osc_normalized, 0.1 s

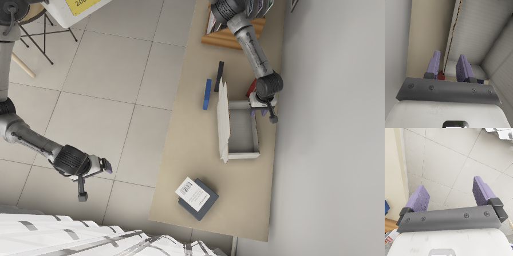R 420 -379 931, 13 5 -99, -37 -92 -10, 94. L 641 262 890, 13 -12 -98, -63 -78 1, 36. Camera 759 -246 1891, -23 24 -94, 67 74 3

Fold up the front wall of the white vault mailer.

[0.000, 0.000, 0.000, 0.000, 0.000, 0.000, -1.00, 0.000, 0.000, 0.000, 0.002, 0.003, -0.007, 0.23]
